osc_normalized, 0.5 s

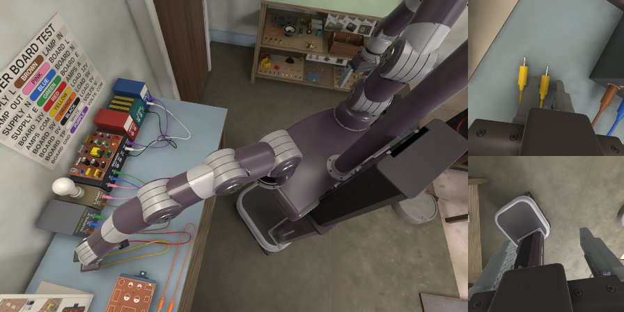R 189 -352 226, 0 0 -100, -35 -94 0, 94. L 191 830 28, 21 44 -87, 91 -42 1, 22. Base. Camera -81 448 872, 35 -27 -90, -56 -83 4

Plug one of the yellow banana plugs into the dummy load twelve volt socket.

[0.000, -0.002, -0.001, 0.000, 0.000, 0.000, -1.00, -0.005, 0.002, -0.070, 0.000, 0.000, 0.000, 0.53, 0.000, 0.000, 0.000]
